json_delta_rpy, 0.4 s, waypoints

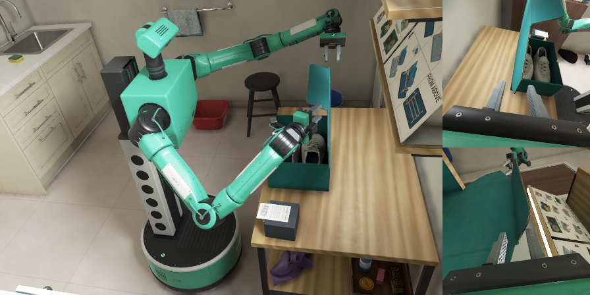R 707 -164 379, 47 88 1, -1 0 100, 35. L 754 325 345, 1 -82 -57, -100 -1 -1, 40. Base. Camera 729 -1290 1116, -26 75 -61, 96 23 -13

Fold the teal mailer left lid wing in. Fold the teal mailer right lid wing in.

{"right": {"position": {"x": -14.7, "y": -36.4, "z": 7.4}, "rotation": {"roll": 0.0, "pitch": 17.2, "yaw": 3.0}, "grip": 0.37}, "left": {"position": {"x": 0.3, "y": -0.4, "z": 0.4}, "rotation": {"roll": -0.3, "pitch": 0.2, "yaw": 0.1}}}
